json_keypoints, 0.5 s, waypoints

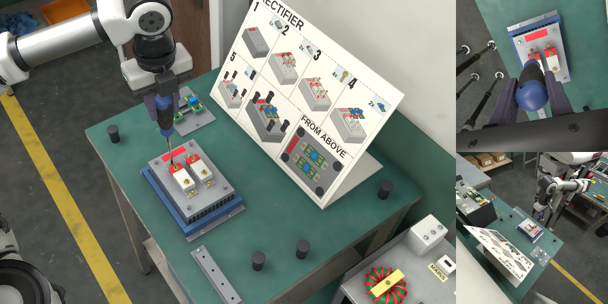R 543 308 243, 0 0 -100, 99 12 0, 33. Base. Camera 429 -288 906, 23 55 -80, 93 -38 0
{"arm": {"points": [543.9, 307.7, 363.3, 517.0, 305.0, 243.4, 569.5, 311.5, 243.2]}, "base": [0.0, 0.0, 0.000]}

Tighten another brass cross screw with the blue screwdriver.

{"arm": {"points": [543.9, 309.1, 354.6, 521.1, 306.0, 234.8, 564.8, 311.4, 234.4]}, "base": [-0.1, -0.1, 0.000]}
